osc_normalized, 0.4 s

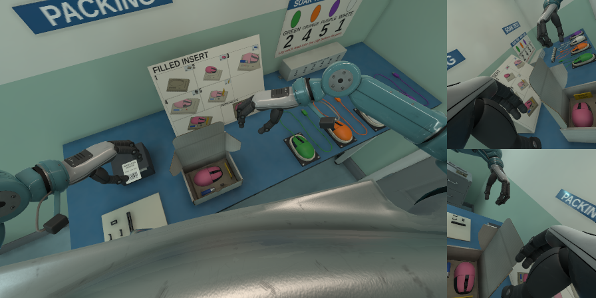R 367 -158 255, -4 32 -95, 43 86 27, 41, tips 16 19 125, 21 75 125, 4 75 125. L 322 173 244, 9 -31 -95, -71 65 -27, 42, tips 15 -19 124, 21 -75 125, 4 -75 125. Base. Head -13 62. Camera 92 -14 686, 46 -10 -88, -22 -97 0

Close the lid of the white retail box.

[0.236, -0.032, -0.231, 0.118, 0.180, -0.288, 0.14, 0.000, 0.000, 0.000, 0.000, 0.000, 0.000, 0.000, 0.000, 0.000, 0.136, -0.188, 0.027, -0.177, 0.120, 0.282, 0.13, 0.000, 0.000, 0.000, 0.000, 0.000, 0.000, 0.000, 0.000, 0.000, 0.000, 0.000, 0.000, 0.000, 0.000]
